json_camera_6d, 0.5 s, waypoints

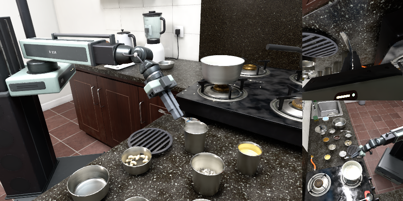R 94 51 753, 50 85 -18, 74 -31 59, 6. Camera 429, -5 -91 -41
{"arm": {"position": [0.094, 0.051, 0.753], "rotation": [-0.445, 0.427, 0.788, 0.745, -0.312, 0.590], "gripper": 0.006}}

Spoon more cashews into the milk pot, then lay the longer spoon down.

{"arm": {"position": [0.096, 0.087, 0.770], "rotation": [-0.435, 0.443, 0.784, 0.745, -0.313, 0.590], "gripper": 0.000}}
